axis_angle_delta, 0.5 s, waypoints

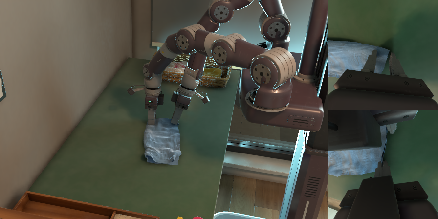R 400 -90 804, 26 27 -93, 21 -95 -22, 3. L 495 -80 800, 0 5 -100, 14 -99 -5, 37. Base. Camera 127 1312 1744, 19 -83 -53, -97 -24 2

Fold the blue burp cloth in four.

right position: 0.0 0.0 -0.1; rotation: -0.35 0.92 -0.17 0.1; gripper: 0.0
left position: 0.0 0.0 -0.4; rotation: -0.60 -0.80 -0.05 0.1
base: 0.0 0.0 0.0
